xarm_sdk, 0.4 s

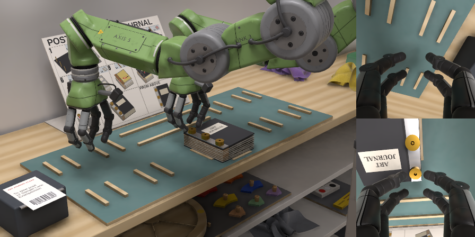R 462 45 72, 2 0 -100, 6 100 0, 27, tips 18 -22 147, 18 21 147, -18 21 146, -18 -21 147. L 481 330 109, 0 0 -100, -32 95 0, 32, tips 18 24 147, 18 -24 146, -18 -24 147, -18 24 146. Base. Camera -495 939 626, 69 -62 -38, -67 -74 -2
right.set_servo_cartesian([462.4, 44.5, 72.3, 180.0, 1.3, 176.4])
right.set_gripper_position(185)
right.move_thumb(18.1, -21.9, 146.7)
right.move_index(18.4, 21.5, 146.5)
right.move_middle(-18.4, 21.4, 146.2)
right.move_ring(-18.4, -21.4, 146.7)
left.set_servo_cartesian([481.4, 329.8, 109.5, -179.9, 0.2, -161.2])
left.set_gripper_position(219)
left.move_thumb(18.5, 24.1, 146.7)
left.move_index(18.4, -24.4, 146.2)
left.move_middle(-18.4, -23.8, 146.7)
left.move_ring(-18.4, 23.8, 146.4)
base.move(0.0, 0.0, 0.0)

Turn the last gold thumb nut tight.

right.set_servo_cartesian([459.8, 52.4, 74.0, 179.8, 6.5, 202.2])
right.set_gripper_position(187)
right.move_thumb(18.1, -22.6, 146.3)
right.move_index(18.4, 21.7, 146.8)
right.move_middle(-18.4, 21.1, 145.7)
right.move_ring(-18.4, -21.2, 146.9)
left.set_servo_cartesian([481.1, 329.8, 109.5, -179.8, 0.2, -161.1])
left.move_thumb(18.5, 23.3, 146.6)
left.move_index(18.4, -25.0, 147.0)
left.move_middle(-18.4, -23.5, 146.8)
left.move_ring(-18.4, 23.1, 146.3)
base.move(0.0, -0.1, 0.0)
